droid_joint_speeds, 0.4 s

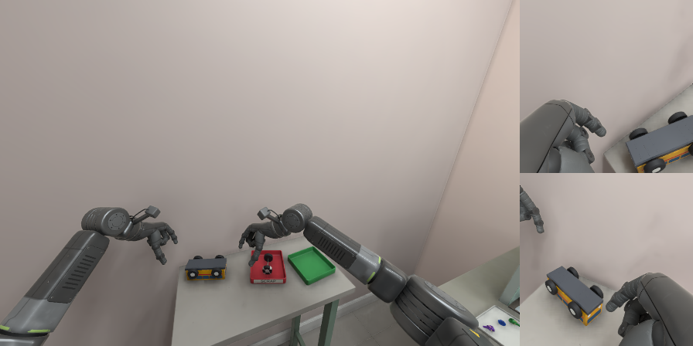R joints 74 28 -58 80 78 -61 33, 592 -24 966, -20 49 -85, 93 37 0, 47, tips 15 4 124, 15 89 126, 6 44 74, -10 40 66, -21 39 59. L joints 61 30 -24 77 53 -83 23, 635 232 965, -4 -36 -93, -100 5 3, 52, tips 15 -1 125, 15 -92 126, 6 -44 74, -10 -40 65, -22 -39 59. Torso joints 258. Base. Camera 124 -10 1392, 95 -12 -30, -12 -99 1

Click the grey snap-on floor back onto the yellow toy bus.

[0.00, 0.01, 0.00, 0.03, -0.02, 0.00, 0.04, 0.51, 0.000, 0.000, 0.000, 0.000, 0.000, 0.000, 0.000, 0.000, 0.000, 0.000, 0.000, 0.000, 0.000, 0.000, 0.000, 0.00, 0.02, 0.01, 0.01, 0.02, -0.02, 0.00, 0.46, 0.000, 0.000, 0.000, 0.000, 0.000, 0.000, 0.000, 0.000, 0.000, 0.000, -0.002, 0.002, 0.002, -0.001, 0.002, 0.000, 0.000, 0.000, 0.000]
